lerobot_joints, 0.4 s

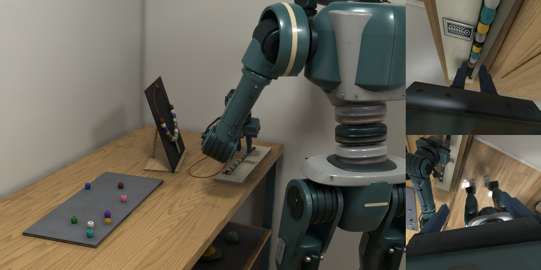R joints 97 4 -73 110 103 -104 108, 284 49 361, 0 0 -100, 0 -100 0, 110. L joints 10 22 -24 106 28 -79 -6, 458 149 42, 36 -26 -90, 57 82 0, 25. Torso joints 495. Base. Camera -1216 732 601, 93 -24 -28, -24 -97 4
{"right_j1.pos": 97.1, "right_j2.pos": 4.3, "right_j3.pos": -73.3, "right_j4.pos": 110.1, "right_j5.pos": 102.9, "right_j6.pos": -103.5, "right_j7.pos": 108.5, "right_grip.pos": 100, "left_j1.pos": 10.3, "left_j2.pos": 21.6, "left_j3.pos": -23.8, "left_j4.pos": 105.6, "left_j5.pos": 27.7, "left_j6.pos": -78.9, "left_j7.pos": -6.0, "left_grip.pos": 23, "t1.pos": 495.1, "forward.pos": 0.0, "left.pos": 0.0, "turn_left.pos": 0.0}

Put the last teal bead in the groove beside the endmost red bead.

{"right_j1.pos": 97.1, "right_j2.pos": 4.3, "right_j3.pos": -73.3, "right_j4.pos": 110.1, "right_j5.pos": 102.9, "right_j6.pos": -103.5, "right_j7.pos": 108.4, "right_grip.pos": 100, "left_j1.pos": -1.0, "left_j2.pos": 33.7, "left_j3.pos": -13.6, "left_j4.pos": 120.5, "left_j5.pos": 37.1, "left_j6.pos": -85.8, "left_j7.pos": -4.9, "left_grip.pos": 29, "t1.pos": 495.1, "forward.pos": -0.1, "left.pos": 0.0, "turn_left.pos": 0.0}
